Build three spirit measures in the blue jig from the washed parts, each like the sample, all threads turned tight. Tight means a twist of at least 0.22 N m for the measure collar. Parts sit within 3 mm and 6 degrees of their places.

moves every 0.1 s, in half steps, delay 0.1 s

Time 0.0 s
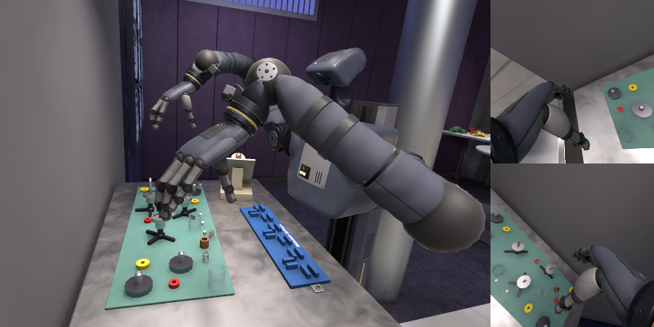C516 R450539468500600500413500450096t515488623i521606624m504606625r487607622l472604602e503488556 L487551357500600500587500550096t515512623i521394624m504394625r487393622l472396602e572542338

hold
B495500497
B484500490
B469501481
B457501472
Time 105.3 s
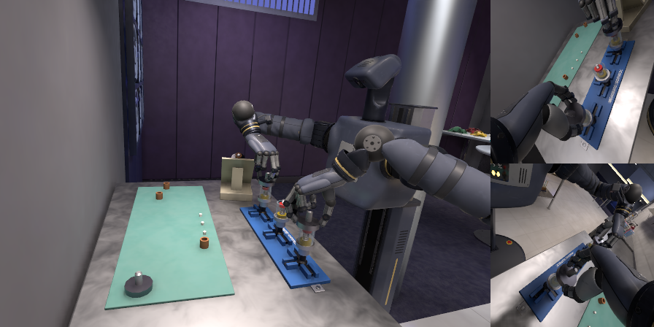C516 R523573463505599490564489424032t516521624i525573626m506564623r489543556l478542551e507544562 L544575399500600500594500465043t515483624i524426625m506424625r490457556l478458551e631551349

R498500504487500494500
R498500504490500495500
hold
hold
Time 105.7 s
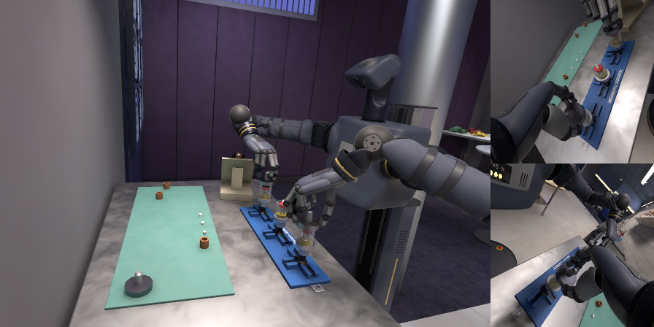C516 R523573464509598482563480425032t516521624i525573626m506563623r489543556l478542551e508547565 L544575399500600500594500465043t515483624i524426625m506424625r490457556l478458551e631551349

hold
Rt501515497
R500500500
hold
hold
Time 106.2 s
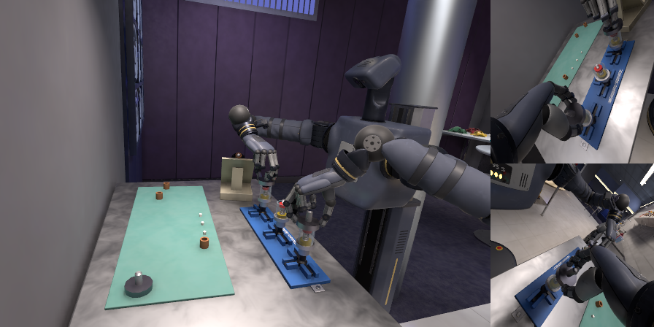C516 R523573464509598482563480425032t516521624i525573626m506563623r489543556l478542551e508547565 L544575399500600500594500465043t515483624i524426625m506424625r490457556l478458551e631551349

hold
R500502500
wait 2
R500500500
R500502500
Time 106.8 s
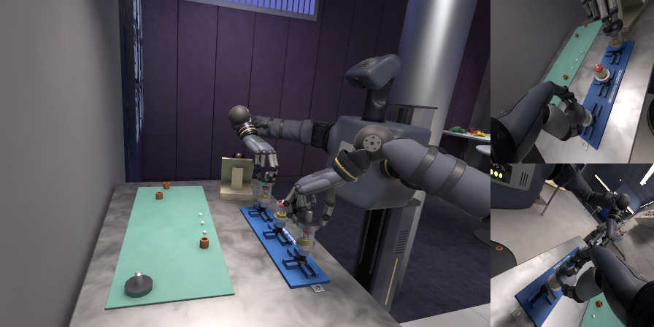C516 R523573464509598482563480425032t516521624i525573626m506563623r489543556l478542551e508548565 L544575399500600500594500465043t515483624i524426625m506424625r490457556l478458551e631551349

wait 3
Lt501484498
hold
hold
R500500500
R500502500
hold
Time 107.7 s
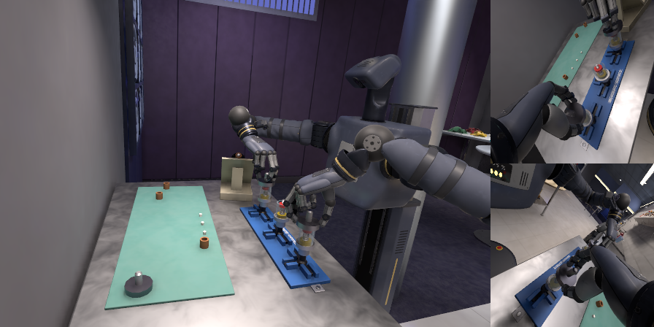C516 R523574464509598482563480425032t516521624i525573626m506563623r489543556l478542551e508548565 L544575399500600500594500465043t515483625i525426625m506424625r490457556l478458551e631551349

R500502500t501511498i498488497m500501500
Rt500504499i499496499m500501500
Rt500499500i500501500
Rt500498500i500502500m500502500
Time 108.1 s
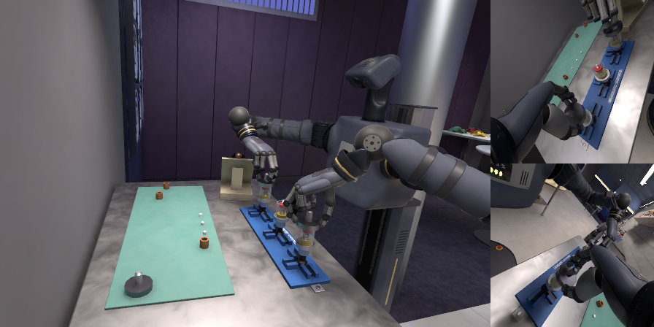C516 R523574464509598482563480425034t515520624i525574626m506564623r489543556l478542551e508548565 L544575399500600500594500465043t515483625i525426625m506424625r490457556l478458551e631551349

R502500499t500497500i500504500m500504500
Rt500496500i500505500m500505500
Rt500489500i500511499m500516501r500498503l500498504
R501500502t500490500i499509499m500517502r501497504l500499503
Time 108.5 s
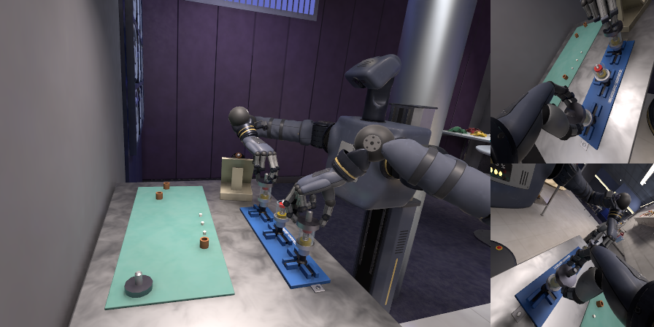C516 R523574463509598482563480425040t515517624i525577626m506568623r489543556l478542551e508548565 L544575399500600500594500465043t515483625i525426625m506424625r490457556l478458551e631551349

Rt500494500r500498506l501498505
Ri499501500m500506501
Rl500500502
Rr500500502l500500502
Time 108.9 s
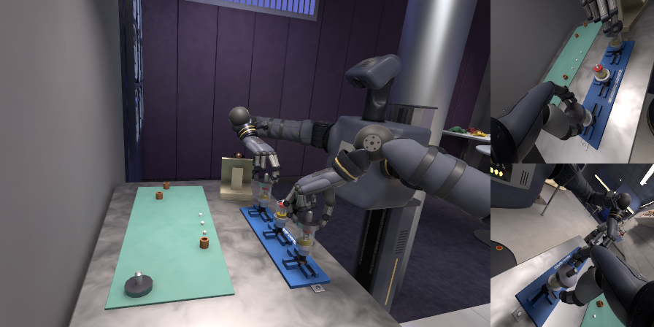C516 R523574464509598482563480425062t515508624i524586625m506584625r490540562l479539556e508548565 L544575399500600500594500465043t515483625i525426625m506424625r490457556l478458551e631551349

R500500500503500501500r500500502
R502502496510500505500
R507504493518500510500r500500502l501500502
R509506492523500511500e492460467
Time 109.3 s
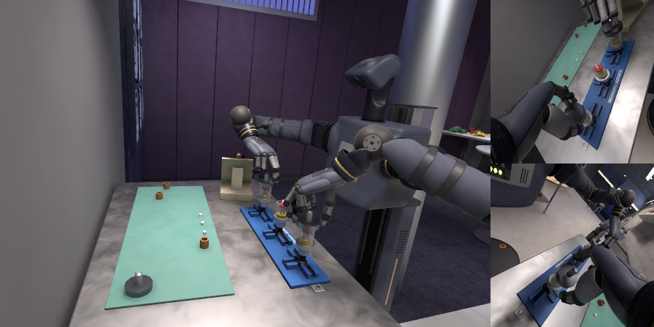C516 R524575463505599489564489424062t515508624i524586625m506585625r490540565l478539558e507545562 L544575399500600500594500465043t515483625i525426625m506424625r490457556l478458551e631551349

R507506493522500510500
R504502495513500506500
hold
hold
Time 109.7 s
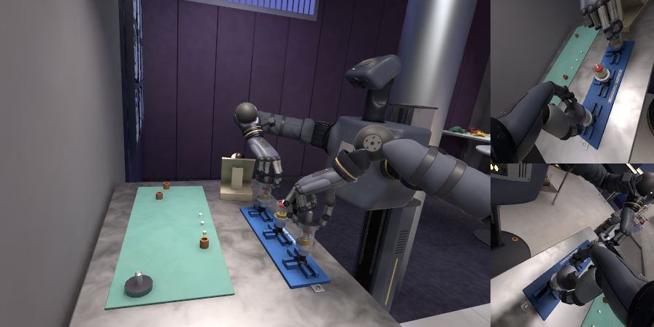C516 R524576462500600500564500423062t515508624i524586625m506585625r490540566l479539559e506540557 L544575399500600500594500465043t515483625i525426625m506424625r490457556l478458551e631551349

Rt500505500i500496500m500496500
Ri500495500m500495500
Rt500505500m500495500
Rt500504500i500495500m500495500
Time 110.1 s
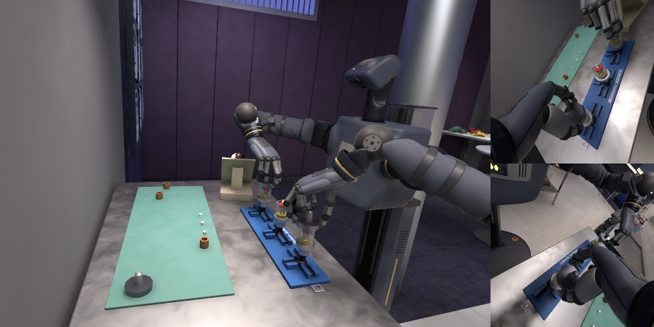C516 R524576463500600500564500423053t515513624i524581626m506581625r490540566l479539559e506540557 L544575399500600500594500465043t515483625i525426625m506424625r490457556l478458551e631551349

Rt500504500i500495500m500495500
Rt500499500i500495500m500495500
Ri500495500m500495500
Ri500495500m501500500
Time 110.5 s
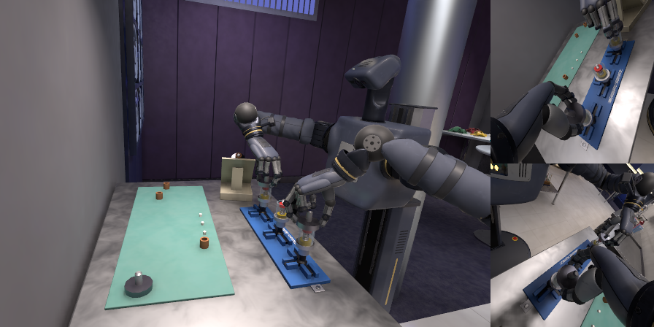C516 R524576463500600500564500423048t515512624i524576626m506575625r490540566l479539559e506540557 L544575399500600500594500465043t515483625i525426625m506424625r490457556l478458551e631551349

Rt500505500i500499500m500499500
Rt500512499i500498499m500497499r500500498l500500499
Rt501518498i499495499m500493498r500500497l500500497
Rt501517498i499493499m500493498
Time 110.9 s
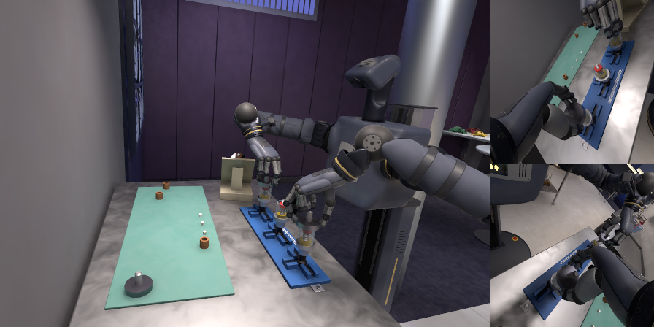C516 R524576463500600500564500423045t515515624i524575625m506575625r490540564l479539558e506540557 L544575399500600500594500465043t515483625i525426625m506424625r490457556l478458551e631551349

Rt501517498i499491499m500491498r500500497l501501497
Rr500500497
Rl501501498
Rt501517497r500501497l500500498
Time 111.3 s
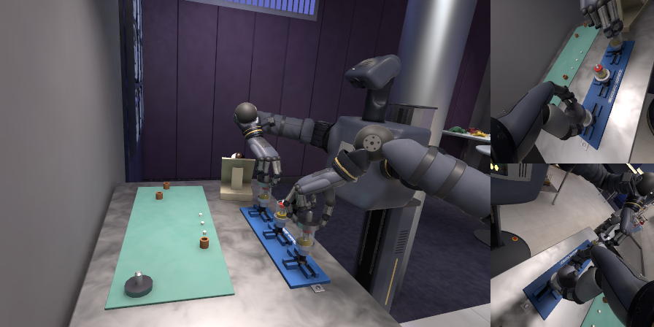C516 R524576463500600500564500423045t515515625i524575626m506574625r490540561l479540555e506540557 L544575399500600500594500465043t515483625i525426625m506424625r490457556l478458551e631551349

hold
Rr500501497l500500498
hold
L500500500
R500502500r500501498l500501499 L500502500
R500504500500504500500 L500504500501502502500
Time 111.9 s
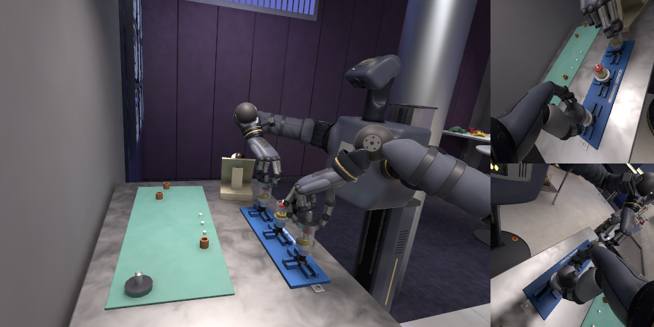C516 R524576463500600500564500423044t515515624i524575626m506574625r490541557l478541552e506540557 L544576399500600500594500465043t515483625i525426625m506424625r490457556l478458551e631551349

R500502500500520500500 L500502500501514502500
R500502500500540500500 L502502499500532500500
R500504500500562500500 L502504499499550498500t499484497
R500504500500578500500 L502502499500562500500
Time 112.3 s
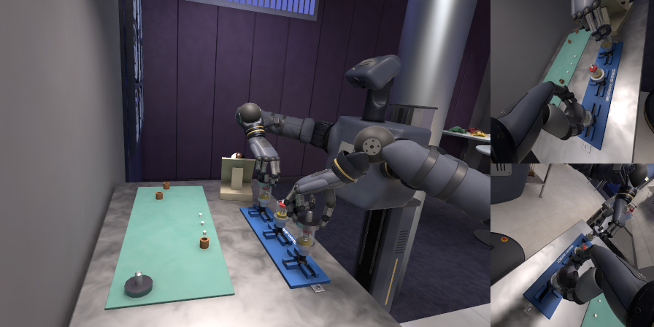C516 R524576463500600500546500411044t515515624i524574626m506574625r490542556l478541551e507539560 L544576399500600500586500450043t516483625i525426625m506424625r490457556l478458551e631551350

R500502500500584500500e518450526 L502502499500568500500
R500502500500584500500 L502504499500568500500
R500504500500584500500t503517498r500501500l500501499 L501504497500568500500
R500504500502586499500e498468471 L501502497500570500500
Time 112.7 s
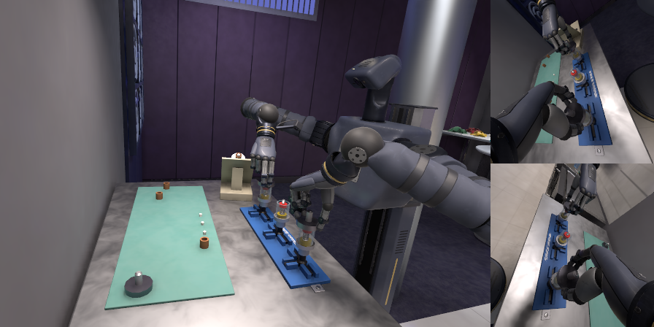C516 R524576463500600500484500401044t514515624i524574626m506574625r490542556l478541551e510529566 L545576399500600500551500414043t515483624i525426625m506424625r490457556l478458551e624554349

R499504498502588499500 L501502497500570500500
R499504498500594500500 L501504497499574498500e431512510
R502504499501600502500 L501504497499580498500
R502504499503604501500e504448387 L500502496499584498500e423504517
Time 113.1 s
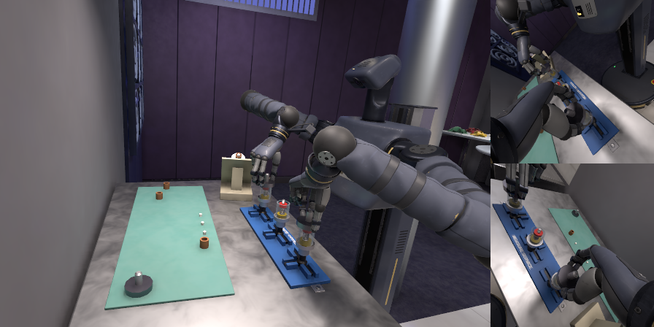C516 R524576463500600499418500442044t514515624i524574626m506574625r490543556l478542551e510519551 L545576399499600500490500401043t515483624i524426625m506424624r490457556l478458551e607558352

R501504497502608499500t504518497 L498504497499586498500e432480516
R502504499503602501500e517462391 L498504497499582498500e443462514
R502504499503594501500e536446405 L499502498499576498500e455450514
R502504499502592499500e541444418 L499502498500572500500e465424512
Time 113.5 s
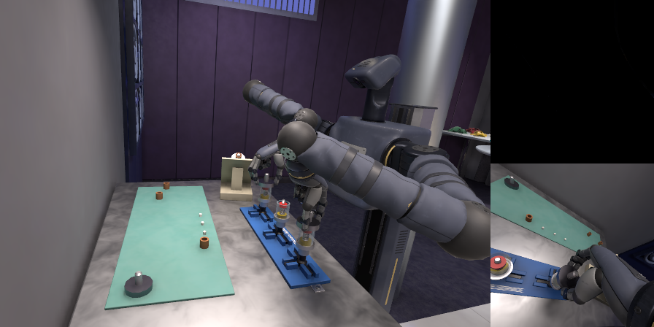C516 R524576463500600499400500507044t515515624i524574626m506574625r490543556l478542551e512511533 L545576398500600500439500421043t515483624i525426625m506424624r490457556l478458551e596554354

R502504499502590499500e542454427 L499504498500570500500e472404515
R502504499502580499500e539466441 L496504498499562498500e477410519
R501504497502562499500e534472456 L496502498499550498500e482432520
R501502497502540499500 L499502498500534500500e490458513
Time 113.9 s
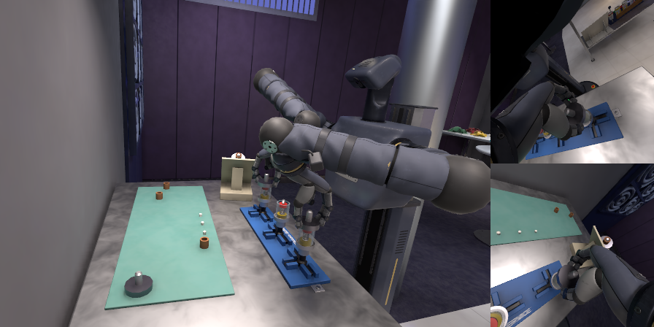C516 R524576463499600500427500568044t515515624i524575626m506574625r490543556l478542551e522499517 L544576398500600500407500464043t515483624i525426625m506424624r490457556l478458551e589532359

R501502497501520497500
R501504497501506497500 Lt498484497m500510498
hold
hold
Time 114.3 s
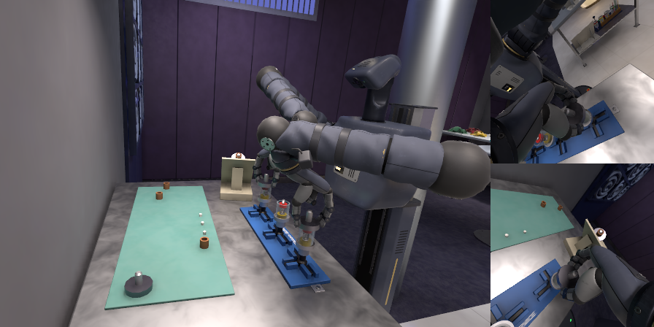C516 R524576463499600500433500575044t515515624i524575626m506574625r490543556l478542551e523499515 L545576397500600500405500470043t515483624i525426625m506424625r490457556l478458551e589530359

R501502497t502509499i499495499m500496499 L498502504t500491499i499502500m500506499e498490504
R501500497499496498500t500501500i500499500m500499500 L497500507t501499500i500501500m500501500e494488506
Rt500499500i500501500m500501500 L496500505500496500500t501502500i500499500m500499500e498490504
R501500497502494499500t500497500i500502500m500502500 L498500504500492500500t500503500i500497500m500498500e504486502
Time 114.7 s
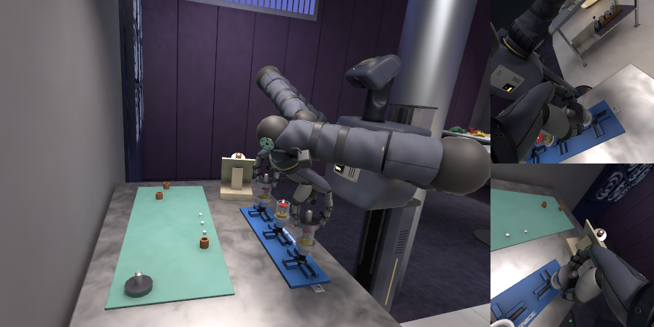C516 R524576463500600500432500574047t516514624i524576626m506575625r490543556l478542551e523499516 L544576398500600500405500469046t516485624i525425626m506423625r490457556l478458551e588528360

R501500497502478499500t500496500i500503500m500504500 L500502500500478500500t499503500i500496500m500496500
R500500500500460500500t500495500i500507500m500507500r500499502l500499501 L500500500500460500500t499505500i500493500m500495500r500501502l500501501
R500500500500440500500t500498500m500507500l500499503e494492536 L500500500500436500500t500503500i499493500r500502504l500501504
R500500500500422500500i500504500r500498506l500499504 L501500502500418500500r501503505l501502506
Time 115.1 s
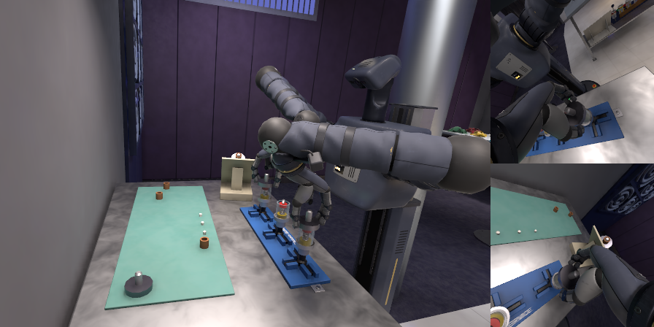C516 R524576463500600500418500557057t515510624i524581626m506581625r490542557l478542551e523499518 L544576398500600500415500448055t515489624i525419626m506419625r490458557l478459551e591528359

R501500502500406500500t500501500m500501500r500499504l501498506 L501498502500404500500i499499500r500501506l500500504
R501500502499398498500i500499500m500499500e477514592 L500498500501394502500r500500504l500500503
R501500502499396498500r500500502l500499502 L500498500501390502500i500501500r500500504l500500502
R501500502498394501500l500500502e476538611 L500500500501390502500r500500502
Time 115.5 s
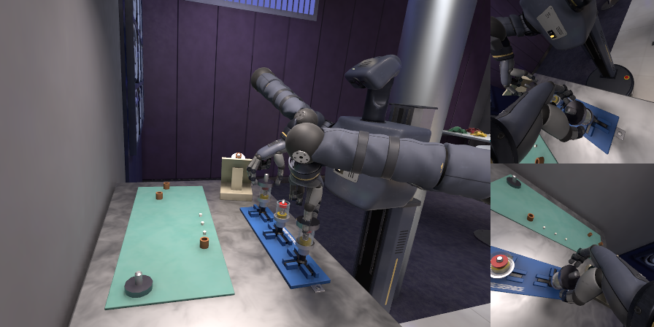C516 R524576463501600501403501477058t515510624i524583626m506583625r490541562l478539557e517502539 L544576398500600499485499401058t515490624i524417626m506417625r490459564l478460557e611532352

R500500500498396501500r500500502 L500500500501392502500r500500502l501500501
R500500500500400500500r500500502e488552599 L500500500500396500500l501500501
R498500501499408498500r500500502l501500501e499542583 L500500500501404502500
R498500501499416498500 L501498502501414502500l500501501
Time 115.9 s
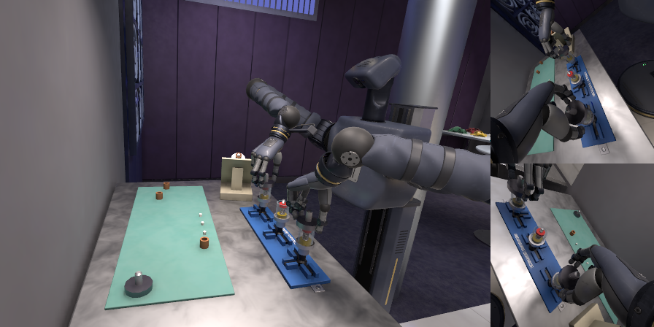C516 R524576463500600501446501416057t515510624i524583626m506583625r490541565l478540559e515511559 L544576398500600500560500420057t515490624i524417626m506417625r490459566l479460559e629536350

R500500500499422498500r500499501 L503498501500418500500
R497500499499424498500 L500500500500420500500
R497500499499424498500r500500501e479568511 L498500501501422502500e514494503
R498500501499422498500 L500500500500420500500
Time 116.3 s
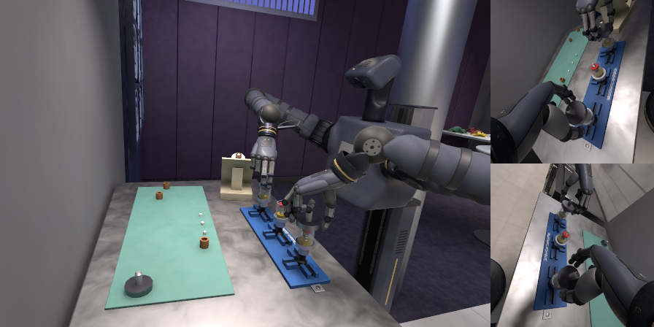C516 R524576462500600500503500400057t515510624i524583626m506583625r490540566l479539559e512523565 L544576398500600500595500469057t515490624i524417626m506417625r490459566l478461559e636538351

R498502501500418500500 L500500500500416500500
R500502500500416500500 L500500500500412500500
R500502500500410500500 L499500498500406500500e433438509
R500500500500404500500 L497500499500400500500
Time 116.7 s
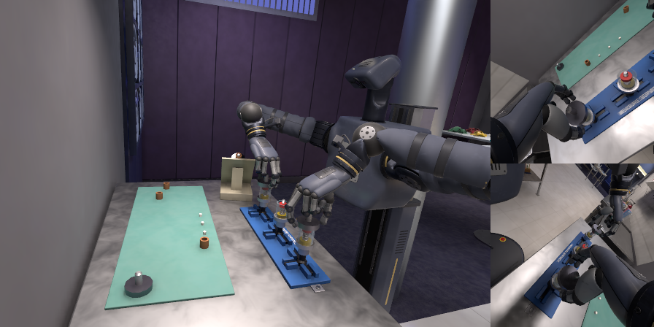C516 R524576463500600500563500422057t515510624i524583626m506583625r490540566l479540559e507535558 L544576398500600500593500536057t515490624i524417626m506417625r490459566l478461559e627529351

R500500500500400500500e481524415 L498500501499396498500
R500502500500396500500 L500502500501392497500e385418545
R500502500500400500500 L500500500501396497500
R500500500501410502500t500502500i500499500m500498500e500502416 L502500499499406498500t500498500i500501500m500501500e410452548
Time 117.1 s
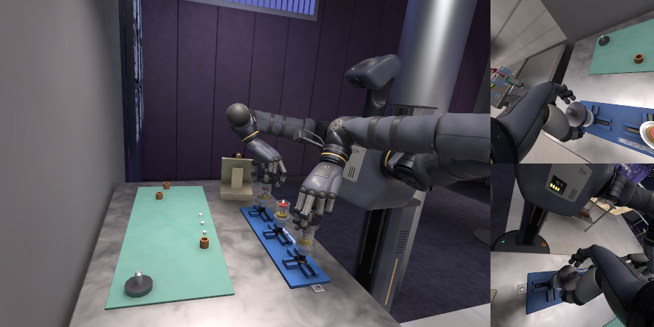C516 R524576463501600500598499479057t515510624i524583626m506583625r490540566l479540559e504539544 L544576398499600501548500588057t515490624i524417626m506417625r490459566l478461559e610516357

R500500500501426502500t500505500i500495500m500495500 L501500502499422498500t500495500i500505500m500505500
R500500500501444502500m500495500 L501500502499442498500e458466538
R500500500501468502500t499505500i500495500m500495500 L501500502501466497500t499500500i500505500m500505500e482468528
Rt499504500i500494500m500495500 Lt500502500i500505500m500505500
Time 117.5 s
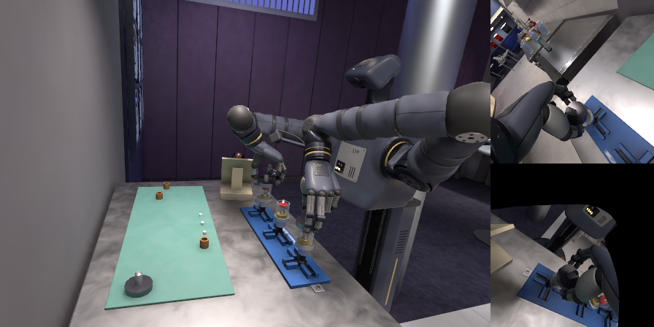C516 R524576463501600499595499531049t516514624i524578626m506578626r490540566l479540559e504540528 L544576398500600500496500600049t515486624i524422626m506422625r490459566l478461559e594506367

R500500500501500502500t499499500i500499500m500495500 L500500500500500500500i500506500
R500500500501504502500t500501500i500498500m500499500 L502500499500504500500i500506500m500499500
R500500500501516502500t500508499i499496499m500498499r500500499l500500499 L500500500500516500500t500497500i500501500m501500500
R500502500500534500500t501515498i499493499m500495498r500500497l500500497e498494527 L498500501500536500500t501490499i499503499m500503499r500500499l501500499
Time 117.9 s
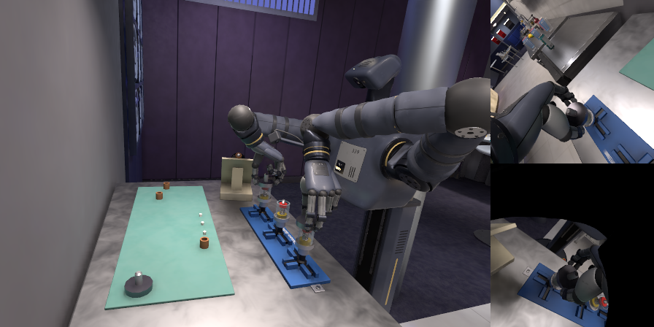C516 R524576463500600500597500526047t515514625i524577626m506576626r490540566l479540559e504540529 L544576398500600500501500600049t515489624i524426626m506424625r490459566l478461559e595506367

R500500500500556500500t502518497i499492498m500493497 L501500502500558500500t501484498i499506498m500507498r500500497l501500497
R500500500500574500500t502516498m500492498r500500497 L501500502500576500500t501484498i499508498m500508498
R500500500498588501500t502517497i499491498m500491498r500500497l501501498e502494583 L500500500500592500500t500484498i499510498m500509498r500500497l501500497
R500500500498600501500i499491499l501501498 L500500500500604500500r500500497l501499498
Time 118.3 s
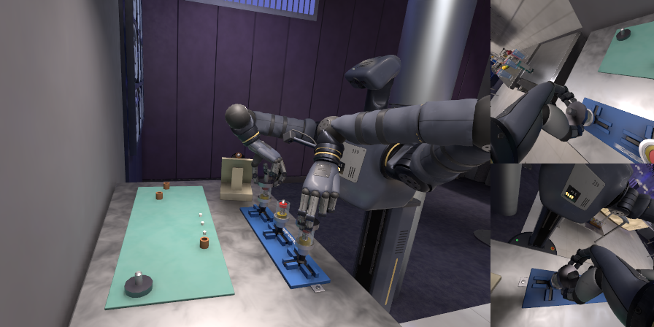C516 R524576463500600500596501473045t515516624i524576625m506576625r491540562l479540556e504538543 L544576398500600500554500584045t516486624i523426625m506425625r490460563l479461556e609513359

R500500500500602500500r500500497l500501498e514480592 L501500502500604500500l500499498
R500500500499598498500 L501500502500600500500r500500497l500500498
R500500500497592499500r499500497l500500498 L500500500501596502500l500500498
R501500502498588501500e527450559 L500500500501592502500r500499497l500499498
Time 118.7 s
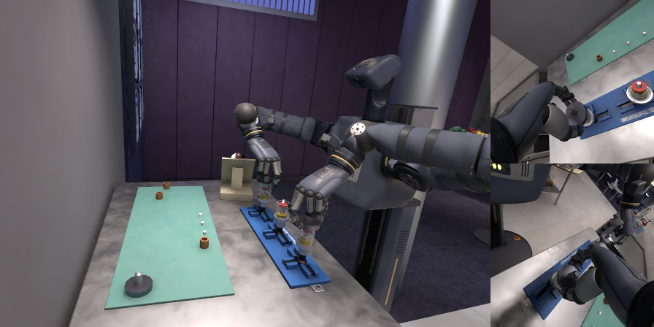C516 R524576462500600500552500414045t514516624i524576625m506575625r490540559l479541554e508533560 L544576398501600500597500523045t515486624i523426625m506426625r490460559l479460553e629530351

R501500502500586500500t503517497r500501498l500501498e531430542 L502500499501588502500
R500500500500582500500 L502500499502584499500
R500500500500578500500 L500500500502582499500t499484498r500499498l500499499
R500500500500576500500r499501499l500500499 L498500501502580499500
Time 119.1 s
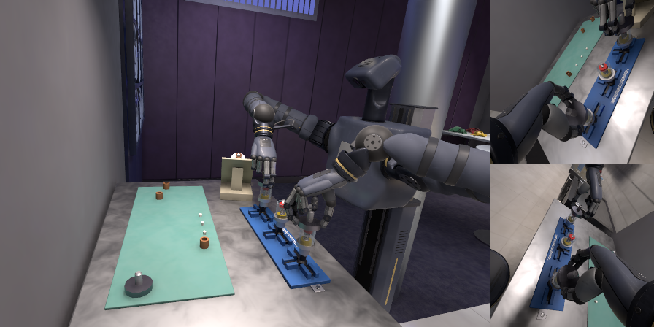C516 R524576463500600500499500400045t515516624i524576625m506575625r490541557l478542552e512522565 L544576398500600499594499466045t515486624i523426625m506426625r490459558l479459552e635536351

R500500500500578500500e519436474 L500500500502580499500
R500500500500580500500e519432458 L502500499502582499500r499499499e459504495
R502500499500584500500r500502499 L502500499500586500500
R501500497502592499500e514442416 L499500498500596500500
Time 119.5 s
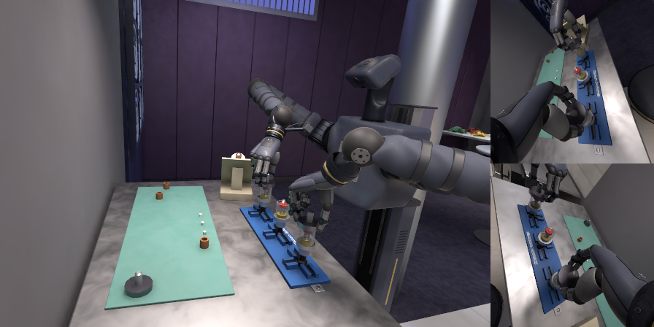C516 R524576463500600500442500418045t515516624i524576625m506575625r490542556l478542551e516509561 L544576399500600500556500417045t515486624i523426625m506426625r490458556l478458551e630537350

R499500498502600499500 L499500498500604500500
R499500498503606501500e526448386 L500500500500608500500
R502500499503608501500 L500500500499610498500
R502500499503608501500 L500500500499612498500e405476525
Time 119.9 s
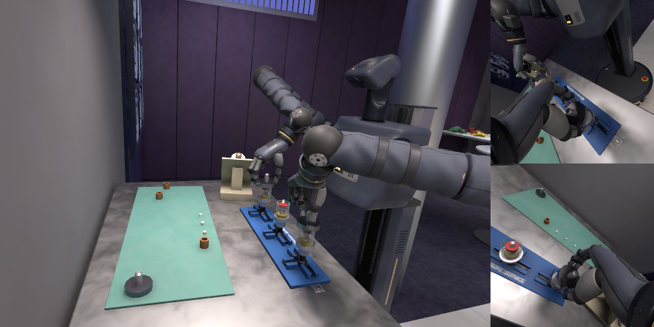C516 R524576463500600499400500492045t515516624i523576625m506575625r490543556l478542551e522496535 L544576398499600500469500405045t514486624i523426625m506426625r490457556l478458551e607534352

R502500499502604499500 L500502500499608498500
R503500501502596499500e522494421 L500500500497598499500e429482530
R503502501502584499500 L500500500497584499500
R504500500502564499500 L500500500497566499500e461482521
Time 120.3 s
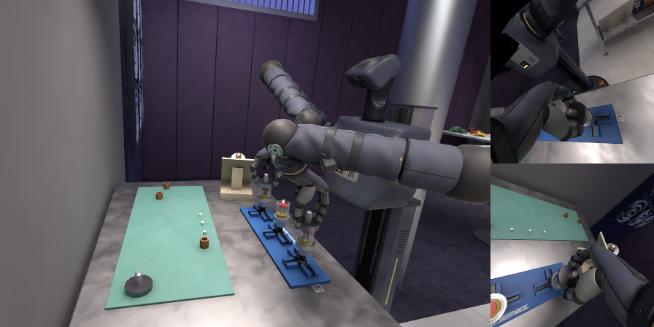C516 R524576463499600499420500560045t515516624i523576625m506575625r490543556l478542551e526494518 L544576398500600500413500451045t514486624i523426625m506426625r490457556l478458551e591530358

R503500498502542499500 L500500500498544501500e478472518
R502500499502520499500 L500500500498520501500
hold
hold
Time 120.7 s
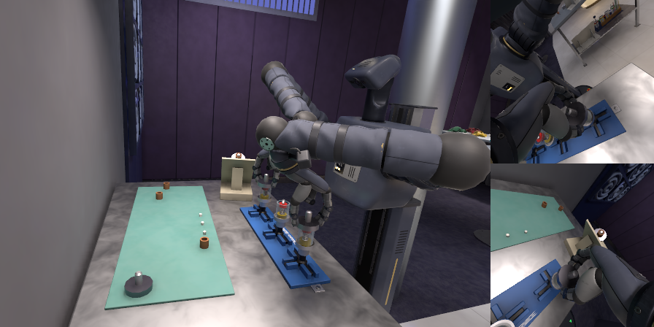C516 R524576463499600500433499574045t515516624i524576625m506575625r490543556l478542551e527495514 L544576399500600500405500470045t514486624i523426625m506426625r490457556l478458551e588527360

L499500498500500500500
hold
Rt502510499i500495499m499495499 Lt500490499i500505499m500505499
Rt500502500i500499500m500499500 Lt500498500i500501500m500501500
R500500500499498498500t500499500i500501500m500501500 L500500500500498500500t500501500i500499500m500499500
Rt500498500i500502500m500502500 L500500500500496500500t500502500i500498500m500498500
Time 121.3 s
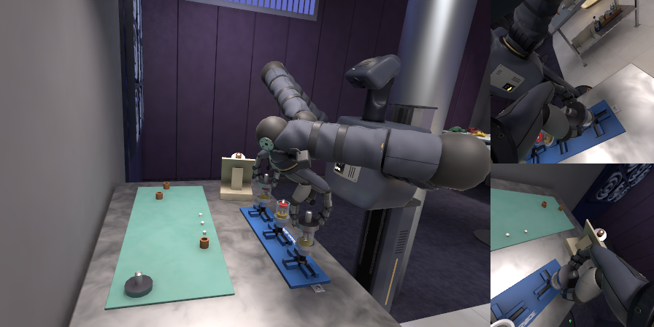C516 R524576463500600500433500574047t515515624i524577625m506576625r490543556l478542551e527495514 L544576398500600500405500469046t514487624i524426625m506425625r490457556l478458551e588527360

R500500500500490500500t500497500i500503500m500503500 L500500500500490500500t500503500i500497500m500497500
R500500500500474500500t500496500i500505500m500506500r500499501l500499501 L500500500500474500500t500505500i500493500m500494500r500501501l500501501
R500500500500454500500t500497500r500500503l500500503 L500500500500452500500t500502500m500493500r501503503l500500503
R500500500500434500500r500499504l500499503 L500500500500430500500t501500500m500495500r500502506l501502505e542502481
